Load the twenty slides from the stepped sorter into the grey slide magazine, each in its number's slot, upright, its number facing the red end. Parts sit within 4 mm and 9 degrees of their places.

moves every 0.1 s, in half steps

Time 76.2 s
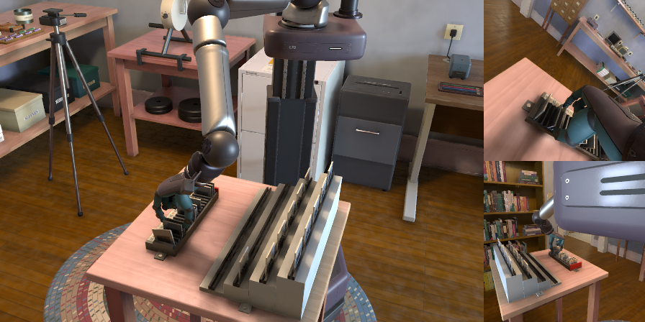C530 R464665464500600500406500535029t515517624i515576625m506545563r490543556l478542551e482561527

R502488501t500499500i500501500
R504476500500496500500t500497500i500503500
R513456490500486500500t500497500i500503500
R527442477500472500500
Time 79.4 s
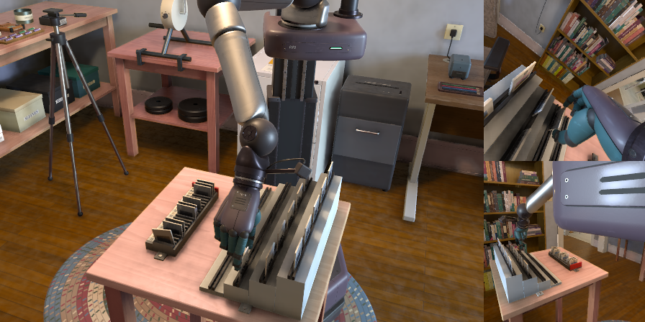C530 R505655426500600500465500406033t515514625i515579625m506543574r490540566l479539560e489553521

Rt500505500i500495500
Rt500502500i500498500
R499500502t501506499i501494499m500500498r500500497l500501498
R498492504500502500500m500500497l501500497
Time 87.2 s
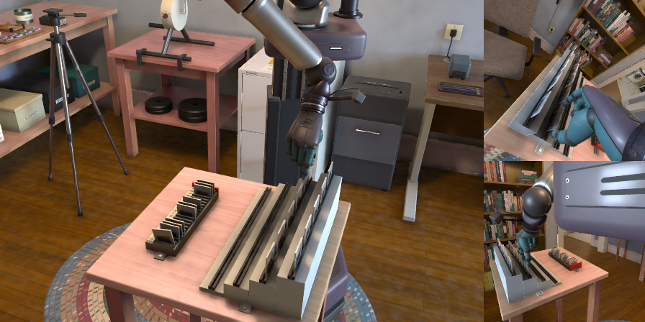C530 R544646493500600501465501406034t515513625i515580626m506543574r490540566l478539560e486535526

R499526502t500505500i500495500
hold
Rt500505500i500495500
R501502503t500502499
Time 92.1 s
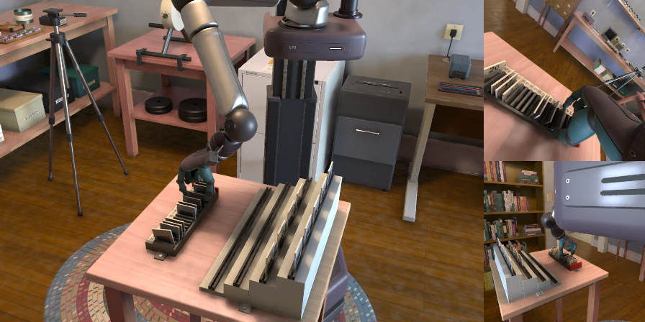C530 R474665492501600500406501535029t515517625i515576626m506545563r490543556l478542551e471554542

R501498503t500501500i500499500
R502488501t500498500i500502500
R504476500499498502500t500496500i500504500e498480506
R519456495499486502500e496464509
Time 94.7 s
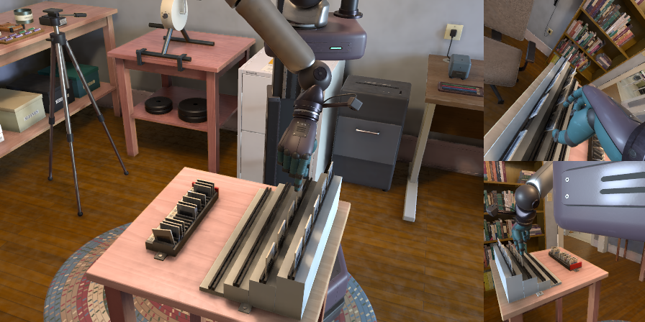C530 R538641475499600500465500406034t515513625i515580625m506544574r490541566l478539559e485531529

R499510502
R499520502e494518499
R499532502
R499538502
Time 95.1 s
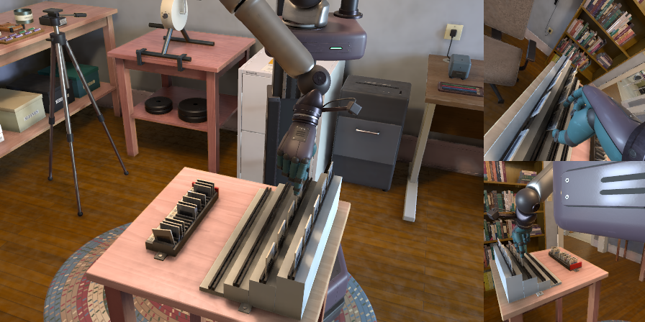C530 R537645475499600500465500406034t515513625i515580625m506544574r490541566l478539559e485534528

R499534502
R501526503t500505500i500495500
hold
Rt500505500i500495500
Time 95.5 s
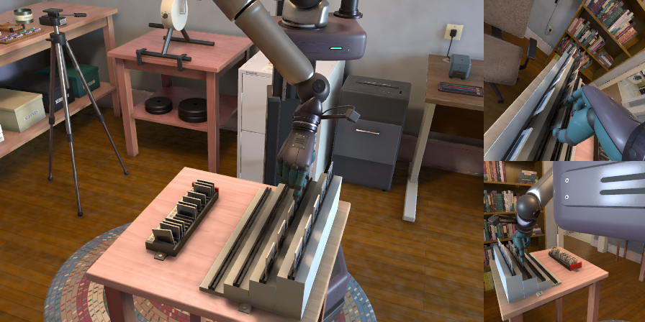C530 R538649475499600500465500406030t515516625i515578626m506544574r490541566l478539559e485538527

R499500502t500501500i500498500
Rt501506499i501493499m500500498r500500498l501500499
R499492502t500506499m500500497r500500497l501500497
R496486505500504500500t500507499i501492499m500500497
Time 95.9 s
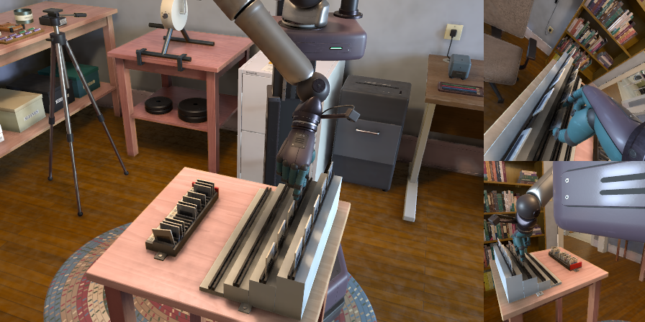C530 R537648475499600500465500406029t515516624i515576625m506544572r490541564l479539557e485538527

R478476510500516500500m500500497r500500497l500500497
R454474517500534500500i500493499m500500497r500500497e483478525
R419480526500556500500m500500497l500500498e473486534
R394490535498576499500m500500497r500501497l500501498e469496537
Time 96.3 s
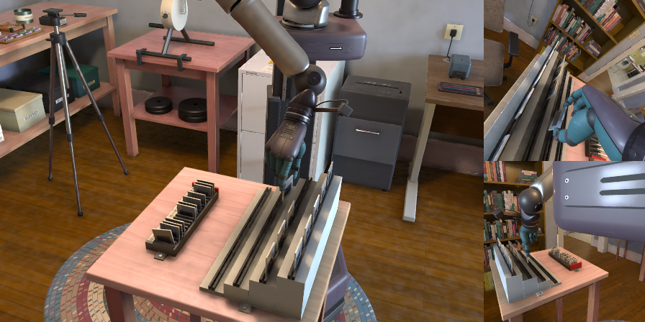C530 R528644478500600500445500417029t515516624i515576625m506544568r490540560l479539555e482535531

R372498541500594500500e466502540
R360502547500604500500m500500497e464506543
R355502549500606500500e462508549
R355500549500606500500e464508550
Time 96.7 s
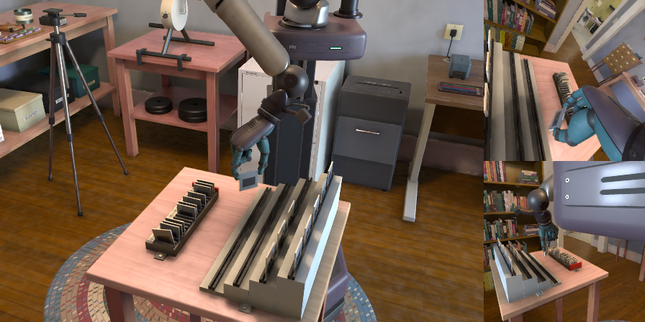C530 R504644486501600500407500463029t515516624i515576625m506544565r490541559l479540554e476536538

R364500544502600501500e467510547
R376504541502592501500e472514540
R396522536502578501500e476526531
R415538531499564502500
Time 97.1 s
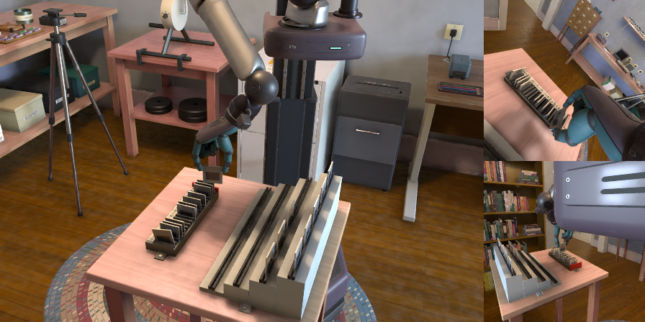C530 R483645492501600500401501515029t515516624i515576625m506544565r490541559l479540554e470539546

R436556523499548502500
R456566516499532502500
R476562510502518501500
R490548504500508500500
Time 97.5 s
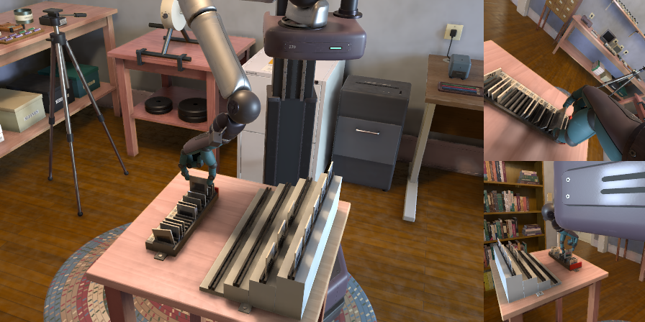C530 R476656495500600500406500534029t515516624i515576625m506544565r490541559l479540554e469547546

R497528503
hold
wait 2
Rt500509499i501492499r499501499l500501499
R504502502t501511499i502490499m500501499
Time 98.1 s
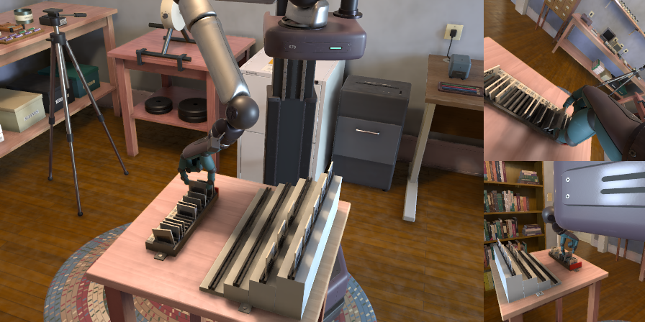C530 R475658495500600500406500535029t515516624i515576625m506544565r490542558l478541553e469549545

R504506502i502489499r500501498l500501498
R504510502t500512498m500501498r500501498
R501512503
R501514503t501512498
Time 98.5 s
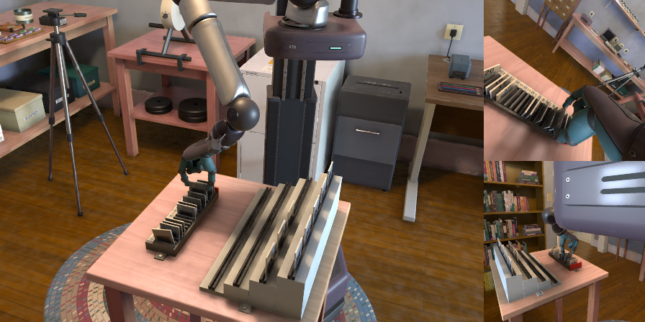C530 R476659495500600500406500534029t515517624i516576626m506545563r490543556l478542551e469550545

R501516503i500488498
R502516501
R502516501
R501514503
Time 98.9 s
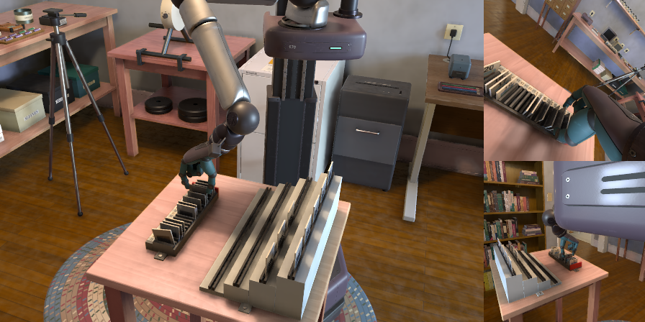C530 R476662495500600500406500534029t515517624i514576625m506545563r490543556l478542551e469552544

R501514503
R501514503e501514498
R502516501
hold
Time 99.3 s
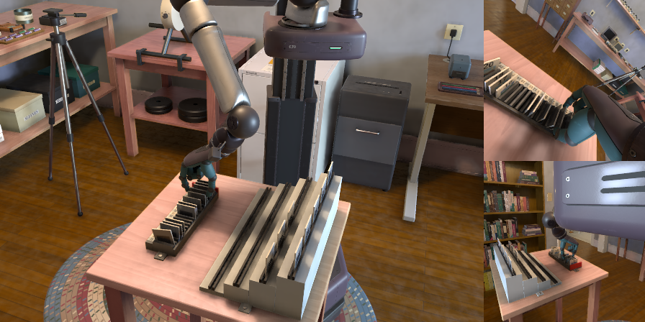C530 R476664495500600500406500534029t515517624i514576625m506545563r490543556l478542551e470554544

R499508502
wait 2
R501502503t501511499i502489499
Rt500505500i501495500
R502498501t500499500i500501500
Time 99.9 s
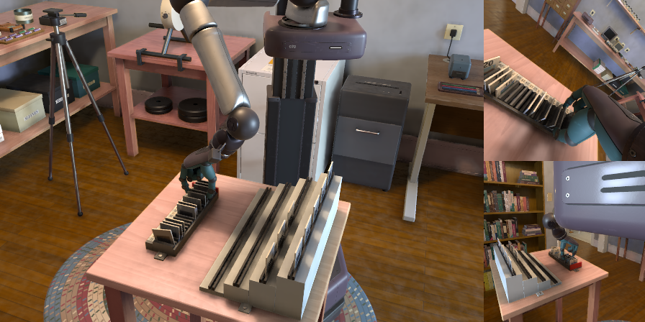C530 R476665495500600500406500534030t515516625i515576626m506545563r490543556l478542551e470555544

R502488501t500498500i499503500
R504476500500498500500t500497500i499504500
R517456490500486500500i500503500
R538438477500470500500m500499502r500499502l500499501
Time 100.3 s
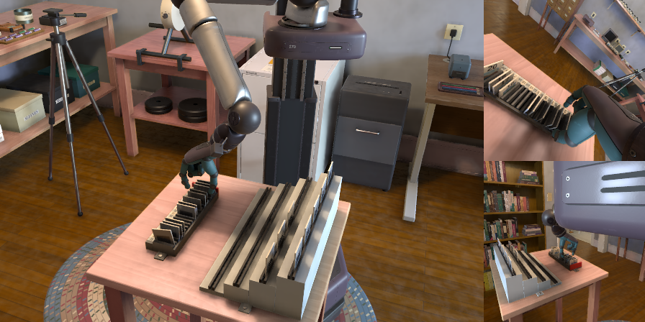C530 R477660494500600500405500530035t515513625i514580626m506545563r490543556l478542551e469552544

R563424459500450500500m500499506e514436487
R584418445500434500500r500498506l501498505e521430481
R602420433500418500500m500500506r500499504l500500504e528432475
R615426425500408500500m500500506l500499503e534434471
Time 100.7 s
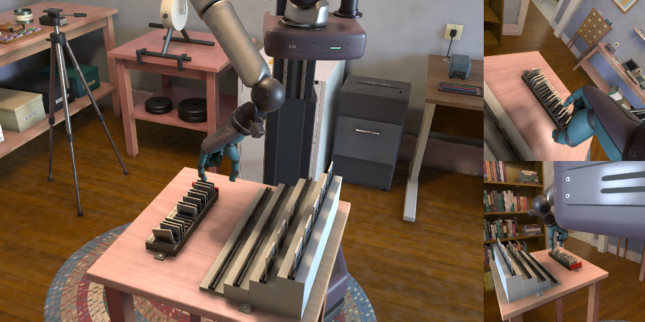C530 R491646484500600500400500490035t515513625i514581626m506544570r490541562l478540556e473541541

R621446421500402500500r500500502l500500502e535448469
R623466420500402500500r500500502e534464467
R618484422500404500500r500500502l501500502e532480466
R611494428498410499500r500500502e529488469
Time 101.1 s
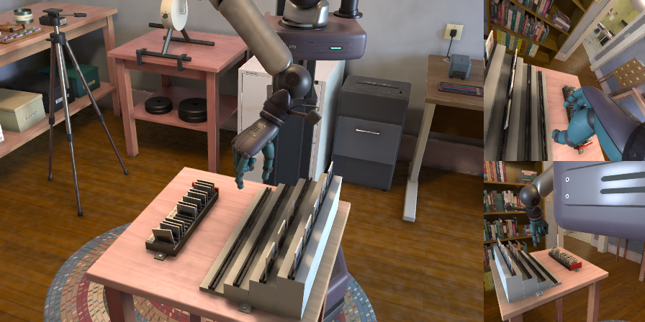C530 R512640470500600501422500437035t515513625i514581626m506544574r490541564l478540558e479534535

R599500436498420499500r500500502l500500502e524494473
R587500444498430499500l500500501e520496478
R570500454498442499500
R555502463498454499500
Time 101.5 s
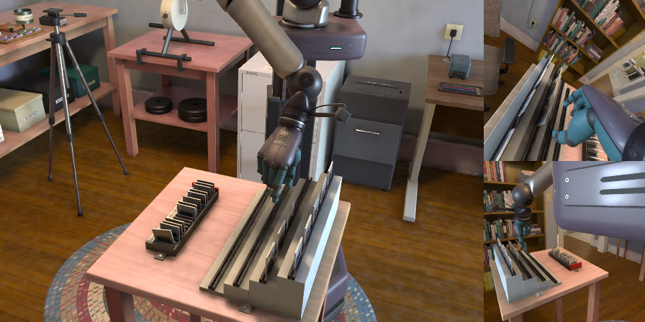C530 R527639460499600501454500411035t515513625i514581626m506544574r490541565l478540559e483533530

R537506474498468499500i501500500r500499501
R523508486498480499500
R511510494
R504510500
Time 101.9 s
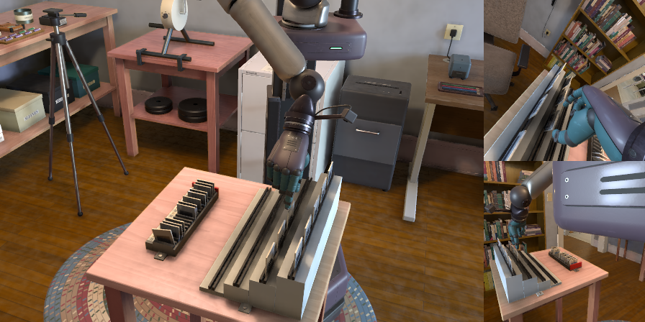C530 R531641457499600500466500406035t515513625i515581626m506544574r490540566l478540559e485534528

hold
hold
R499504502
hold
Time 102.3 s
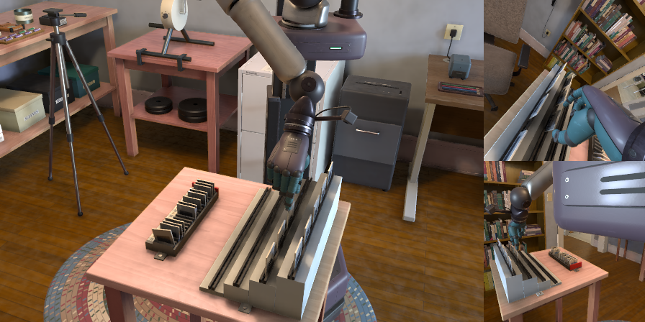C530 R531641457500600500465500406035t515513625i515581626m506544574r490540566l478540559e485535528

R499502502
hold
hold
hold
R498500504
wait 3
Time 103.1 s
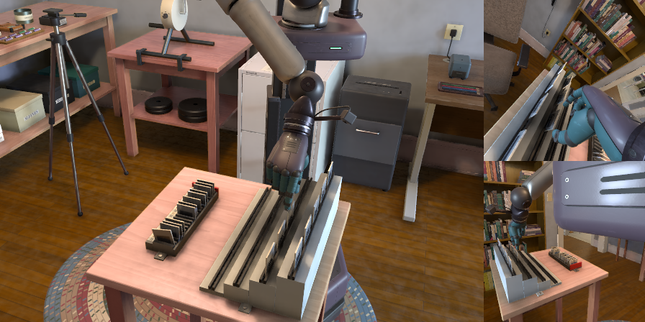C530 R531641457500600500465500406035t515513625i515581626m506544574r490540566l478540559e485535528

R499510502
R499520502
R499532502e498524495
R501536503e495528496
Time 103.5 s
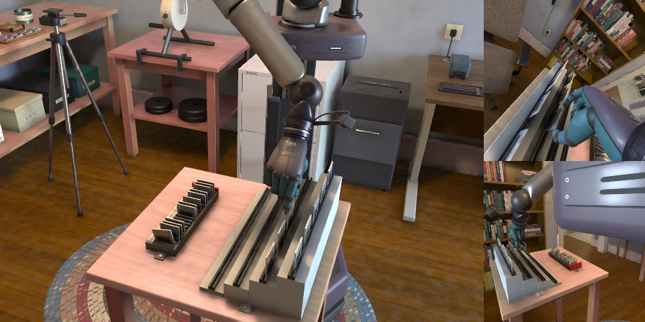C530 R531645457500600500465500406035t515513625i515581626m506544574r490540566l478540559e485537527

R501532503
R501524503500500500500t500505500i500495500
hold
Ri500495500
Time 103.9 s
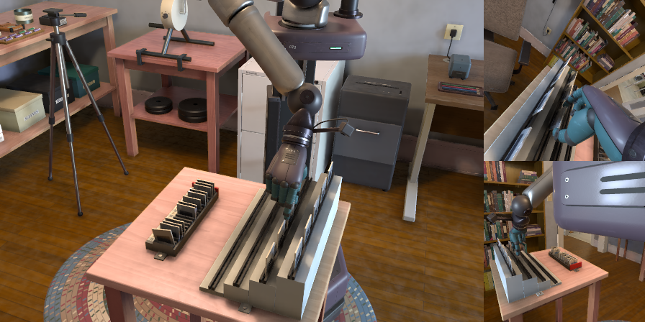C530 R531648457500600500465500406030t515515625i515577626m506544574r490540566l478540559e484541527

Rt500501500i500498500
R499500502t500505499i500494499m500500499r500501498l501500499
R499492502t500506499i500493499m500500497r500500497l501500497
R495484502500502500500t500507499i500492499r500500497
R477476508500516500500i501493499m500500497r500500497
R453474515500534500500m500500497r500500497l500500498
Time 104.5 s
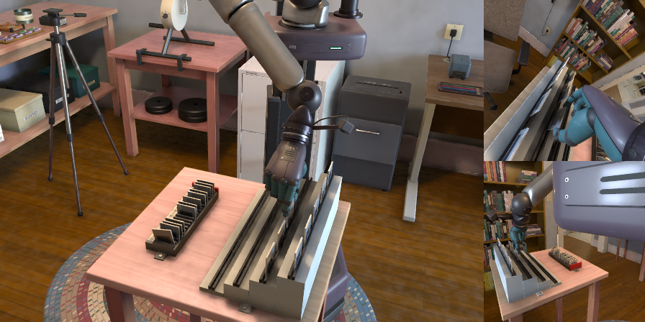C530 R530646458500600500463500407029t515516624i515576625m506544571r490540563l479540556e484539527

R419480522500558500500m500500497r500500497l500500498e481484524
R392488528500578500500e476498527
R370498534500594500500t500507499i500494499m500500497r500501498l500501498e476506525
R356500537500602500500t500505500i500496500e476510525
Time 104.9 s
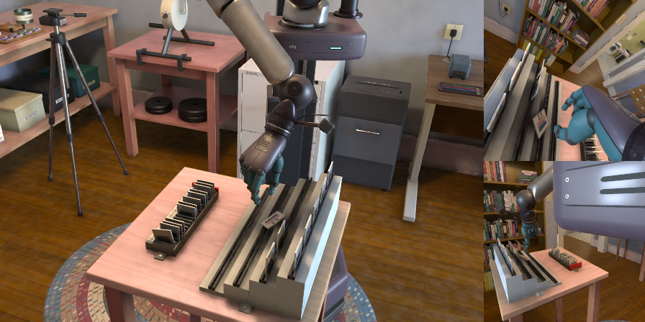C530 R513643462500600500429500430020t515522624i516570624m507544567r490540560l479540554e481538532

R351502539500606500500i500497500e476514525
R373500533502590501500t500499501i500501501m500500508r500500507l500499506e481514520
R423500522502556501500i499504501m500499508r500499506
Rm500500503
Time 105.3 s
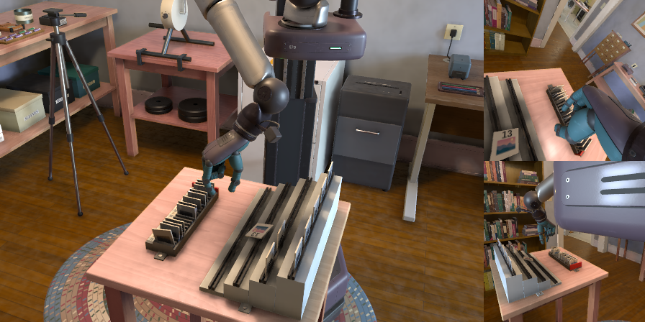C530 R491643467501600500403501476018t515523624i515570625m507543572r490540564l479539558e477540535

R494502504499506502500m500500502r500500502
Rt500499500
hold
hold
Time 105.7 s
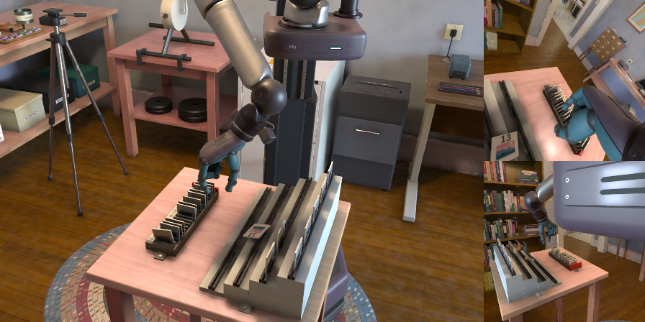C530 R490643467500600500402500479020t515522624i515572626m507543574r490540566l478539559e477540535

hold
hold
hold
hold
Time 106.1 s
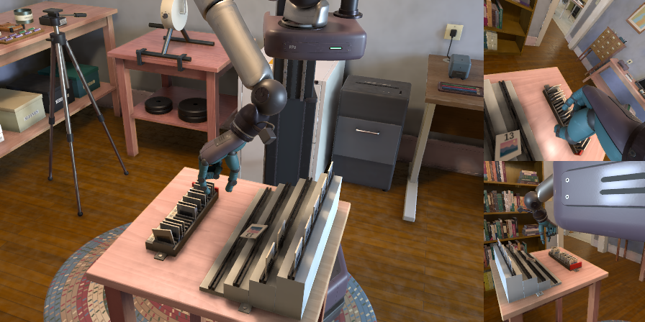C530 R490643467500600500402500479020t515522624i515572626m507543574r490540566l478540559e477540535

hold
hold
hold
hold
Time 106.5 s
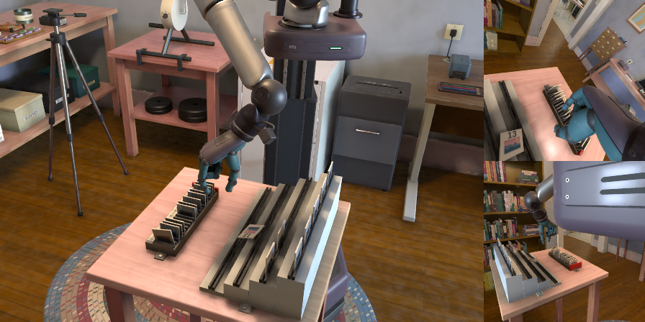C530 R490643467500600500402500479020t515522624i515572626m507543574r490540566l478540559e477540535

hold
hold
hold
hold
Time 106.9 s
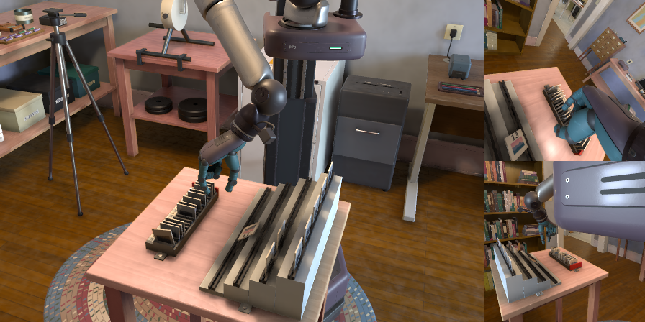C530 R490643467500600500402500479020t515522624i515572626m507543574r490540566l478540559e477540535

R512500498502484501500t500498500i500502500
R522500494502466501500t500489500i500511500
R540500489503440503500
R551502483505420504500e502478505
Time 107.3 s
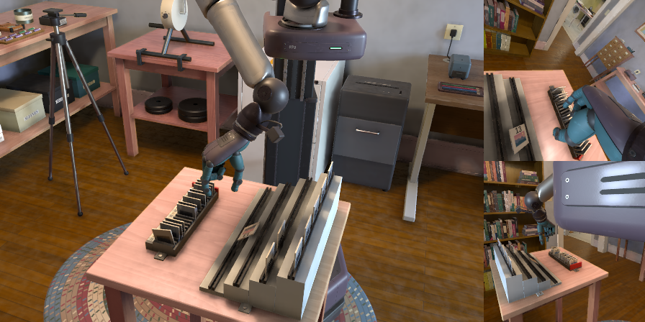C530 R493643466499600501407500462033t515514625i515580626m507543574r490540566l478540559e477538535

R559508479506408507500e499480508
R561518480506406507500e500488504
R555536482504414506500e501502498
R547552487505426504500e501516494
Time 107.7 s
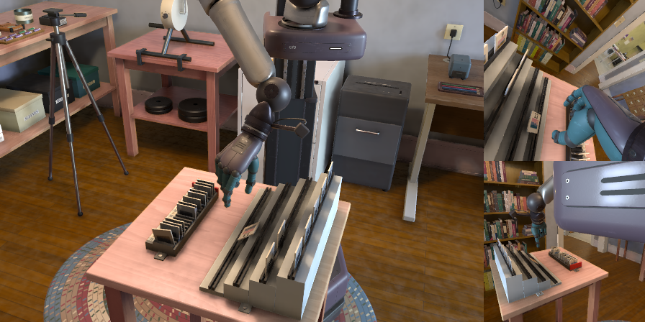C530 R503646462494600503440499420037t515511624i515582626m507543574r490540566l478540559e477537536

R534566491504448502500e501538487
R522570494502466501500e502546486
R512562498500482500500e500544489
R506548501e501534492
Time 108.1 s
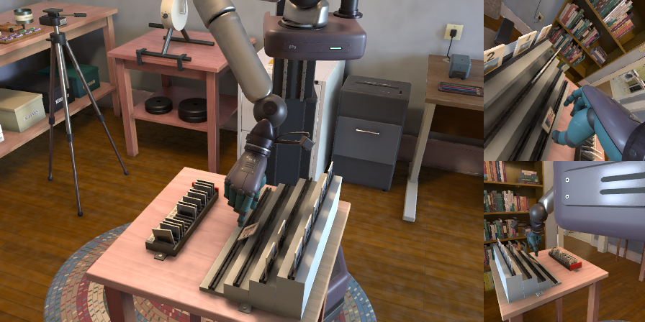C530 R507657461492600503463500407037t515511624i515582626m507543574r490540566l478540559e478544533

R503528503e499524497
R501514503
hold
hold
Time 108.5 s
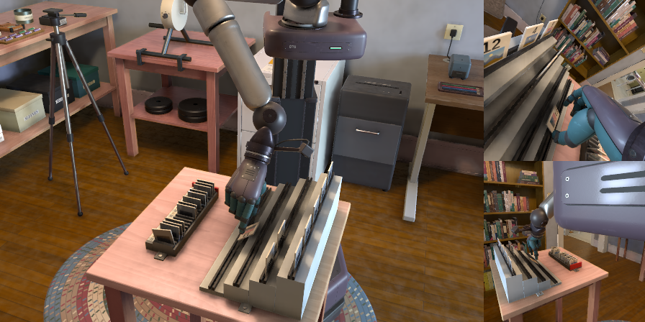C530 R507661461492600503464500407037t515511624i515582626m507543574r490540566l478540559e477547533

hold
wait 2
R501504503499500502500
R501510503497498503500
R500520504
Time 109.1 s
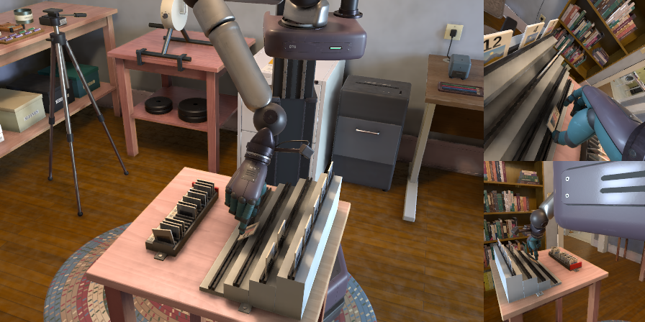C530 R507661461491600502464499407037t515511624i515582626m507543574r490540566l478540559e477548533

R500530504497496501500
R501534503
R502532501
R502524501
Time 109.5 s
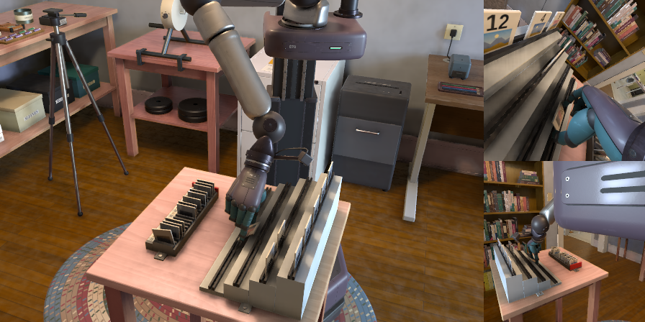C530 R507667461491600501465498406037t515511624i515582626m507543574r490540566l478540559e477552533

R501516503
hold
hold
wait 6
Rt500506500i500496500
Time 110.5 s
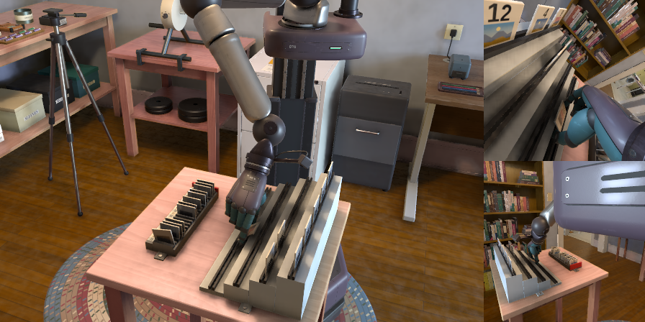C530 R508668461491600501465498406037t515511624i515582626m507543574r490540566l478540559e478554532

Rt500502500i500499500
Rt501506500i501494500m500500499r500500498l500500499
Rt500504500i500495500m499500500r499500500l500499500
Ri500495500
